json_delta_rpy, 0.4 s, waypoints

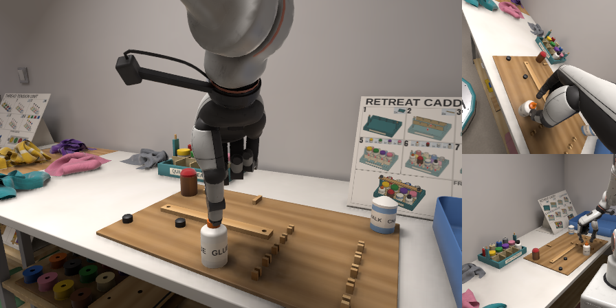R 372 -376 111, 0 0 -100, 86 50 0, 19, tips 21 39 176, 21 95 178, 9 62 105, -15 58 93, -30 55 84. Base. Camera -17 -573 298, 89 38 -23, 39 -92 -1

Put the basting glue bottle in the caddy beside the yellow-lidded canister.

{"arm": {"position": {"x": -0.4, "y": 0.1, "z": -23.6}, "rotation": {"roll": -0.1, "pitch": -0.1, "yaw": 0.0}, "grip": 0.08, "thumb": {"thumb_x": 0.0, "thumb_y": 5.0, "thumb_z": 0.0}, "index": {"index_x": 0.0, "index_y": -5.3, "index_z": 0.0}, "middle": {"middle_x": -0.1, "middle_y": 0.2, "middle_z": 0.3}, "ring": {"ring_x": -0.1, "ring_y": -0.1, "ring_z": -0.5}, "little": {"little_x": 0.4, "little_y": 0.1, "little_z": -0.1}}, "base": {"forward": -0.1, "left": -0.2, "turn_left": 0.0}}
